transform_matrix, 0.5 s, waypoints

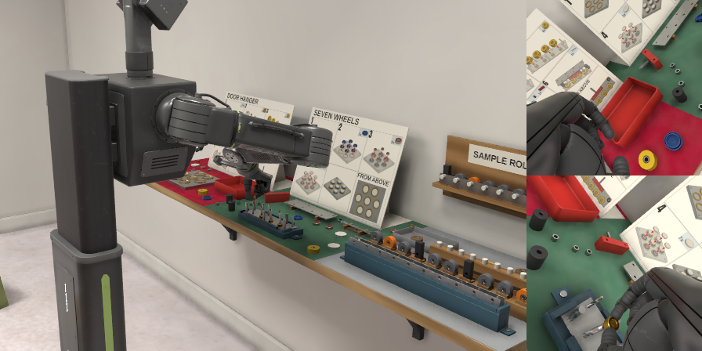R 433 64 64, 0 -1 -100, 94 35 0, 4, tips 14 26 90, 15 48 92, 5 37 55, -9 35 50, -18 34 45. L 404 380 150, 0 -1 -100, -95 30 0, 12, tips 14 -22 91, 14 -56 91, 6 -37 62, -8 -34 56, -19 -34 49. Base. Camera -625 -1411 640, 57 78 -27, 81 -59 1
right matrix: -0.346 0.938 0.005 0.433 0.938 0.346 -0.009 0.064 -0.010 0.001 -1.000 0.064; gripper: 0.004; thumb: 0.014 0.026 0.090; index: 0.015 0.048 0.092; middle: 0.005 0.037 0.055; ring: -0.009 0.035 0.050; little: -0.018 0.034 0.045
left matrix: -0.299 -0.954 -0.001 0.404 -0.954 0.299 -0.006 0.380 0.006 -0.001 -1.000 0.150; gripper: 0.012; thumb: 0.014 -0.022 0.091; index: 0.014 -0.056 0.091; middle: 0.006 -0.037 0.062; ring: -0.008 -0.034 0.056; little: -0.019 -0.034 0.049
base: 0.000 0.000 0.000

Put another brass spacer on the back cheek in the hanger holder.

right matrix: -0.343 0.939 0.016 0.431 0.939 0.343 -0.007 0.066 -0.012 0.012 -1.000 0.061; gripper: 0.000; thumb: 0.015 0.028 0.089; index: 0.016 0.045 0.090; middle: 0.005 0.037 0.056; ring: -0.009 0.035 0.049; little: -0.018 0.034 0.046
left matrix: -0.299 -0.954 -0.001 0.404 -0.954 0.299 -0.006 0.379 0.006 -0.001 -1.000 0.150; gripper: 0.013; little: -0.018 -0.034 0.049
